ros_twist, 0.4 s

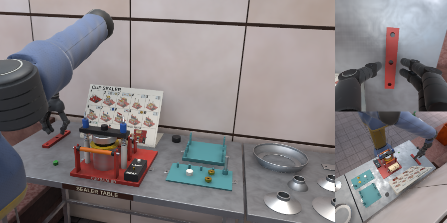R 800 159 56, -1 -1 -100, 0 100 -1, 46, tips 0 -35 177, 15 33 178, -15 34 178. Base. Camera -452 -701 659, 93 20 -32, 22 -97 4

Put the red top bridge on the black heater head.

twist: {linear: {x: 0.001, y: -0.001, z: -0.005}, angular: {x: 0.00, y: 0.00, z: 0.00}}
gripper: {position: 0.046}
thumb: {thumb_x: 0.000, thumb_y: 0.000, thumb_z: 0.000}
index: {index_x: 0.000, index_y: 0.000, index_z: 0.000}
middle: {middle_x: 0.000, middle_y: 0.000, middle_z: 0.000}
cmd_vel: {linear: {x: 0.000, y: 0.000}, angular: {z: 0.000}}
